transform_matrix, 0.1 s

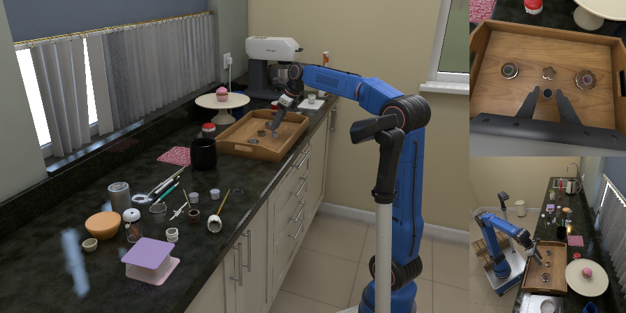R 888 135 63, 29 28 -91, 69 -72 -1, 44. Camera -577 849 666, 86 -30 -42, -34 -94 -2
matrix: 0.661 0.692 0.291 0.888 0.630 -0.722 0.285 0.135 0.407 -0.005 -0.913 0.063; gripper: 0.044

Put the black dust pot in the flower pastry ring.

matrix: 0.692 0.698 0.186 0.889 0.671 -0.717 0.192 0.135 0.267 -0.008 -0.964 0.063; gripper: 0.048
